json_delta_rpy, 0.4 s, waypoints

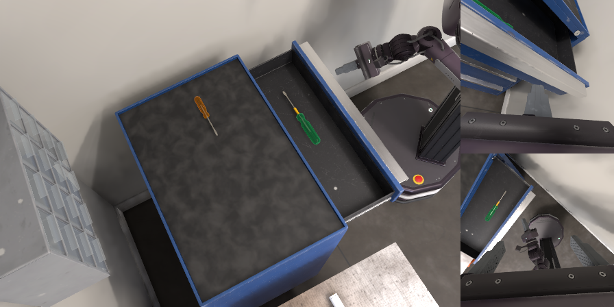R 438 73 1329, 0 0 -100, 0 -100 0, 110. L 379 158 916, 81 30 -50, 57 -57 59, 0. Camera 356 1026 2159, 21 -35 -91, -94 -31 -10

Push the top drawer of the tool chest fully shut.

{"right": {"position": {"x": 0.1, "y": 0.0, "z": 0.1}}, "left": {"position": {"x": 13.7, "y": 14.0, "z": -1.9}, "rotation": {"roll": 0.0, "pitch": 0.1, "yaw": 0.0}}}
